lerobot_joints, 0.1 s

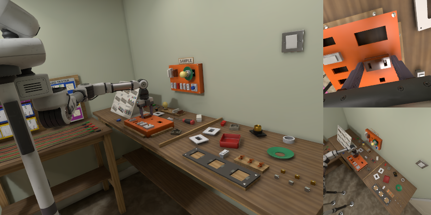R joints -58 96 96 74 83 86 77, 817 222 63, 0 1 -100, 100 -4 0, 66. Torso joints 644. Base. Camera 132 -922 465, 56 78 -26, 79 -60 -13
{"j1.pos": -57.8, "j2.pos": 95.6, "j3.pos": 95.7, "j4.pos": 74.0, "j5.pos": 83.3, "j6.pos": 86.0, "j7.pos": 76.6, "grip.pos": 60, "t1.pos": 644.0, "forward.pos": 0.0, "left.pos": 0.0, "turn_left.pos": 0.0}

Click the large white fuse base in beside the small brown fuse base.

{"j1.pos": -57.8, "j2.pos": 96.9, "j3.pos": 94.8, "j4.pos": 73.9, "j5.pos": 82.4, "j6.pos": 87.3, "j7.pos": 76.7, "grip.pos": 60, "t1.pos": 644.0, "forward.pos": 0.0, "left.pos": 0.0, "turn_left.pos": 0.0}
